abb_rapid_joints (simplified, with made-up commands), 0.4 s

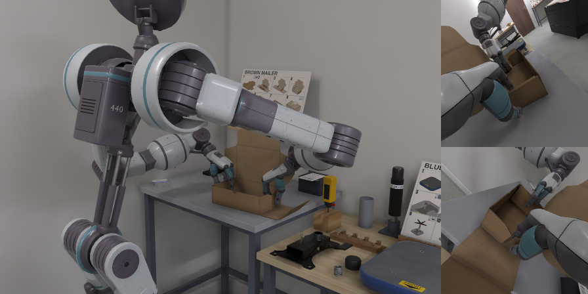R joints 81 32 -89 83 100 -49 -65, 689 6 35, 14 3 -99, -20 98 0, 0, tips 21 50 152, 30 68 154, 6 67 154. L joints 35 32 -12 91 80 -85 -69, 639 242 51, 6 -19 -98, -12 97 -19, 26, tips 21 -26 153, 22 -91 155, 9 -54 86. Torso joints 531. Base. Camera -732 -1121 637, 69 70 -21, 71 -70 0
T_ROB_R: MoveAbsJ [81.2,31.6,-88.9,83.2,100.2,-48.5,-64.7], v10, fine, tool0;
T_ROB_R: g_MoveTo 0.0;
T_ROB_R: Set_thumb [21.0,50.3,152.3];
T_ROB_R: Set_index [29.7,68.2,154.2];
T_ROB_R: Set_middle [5.9,67.1,153.6];
T_ROB_L: MoveAbsJ [34.8,32.2,-11.9,90.6,80.1,-85.0,-69.0], v10, fine, tool0;
T_ROB_L: g_MoveTo 25.9;
T_ROB_L: Set_thumb [21.2,-25.8,153.3];
T_ROB_L: Set_index [21.8,-90.5,154.8];
T_ROB_L: Set_middle [8.6,-53.7,85.8];
Set_torso [530.8];
Set_base [0.0,0.0,0.0];

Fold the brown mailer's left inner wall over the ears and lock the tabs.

T_ROB_R: MoveAbsJ [81.7,31.3,-88.8,82.8,100.5,-49.3,-64.7], v20, fine, tool0;
T_ROB_R: g_MoveTo 0.3;
T_ROB_R: Set_thumb [23.0,78.3,140.3];
T_ROB_R: Set_index [28.7,48.2,145.2];
T_ROB_R: Set_middle [5.9,60.1,150.6];
T_ROB_L: MoveAbsJ [35.9,32.2,-13.5,89.3,78.4,-85.8,-67.9], v30, fine, tool0;
T_ROB_L: g_MoveTo 17.8;
T_ROB_L: Set_thumb [21.2,-30.8,153.3];
T_ROB_L: Set_index [22.8,-84.5,154.8];
T_ROB_L: Set_middle [8.6,-54.0,93.6];
Set_torso [528.8];
Set_base [0.0,-0.1,0.0];
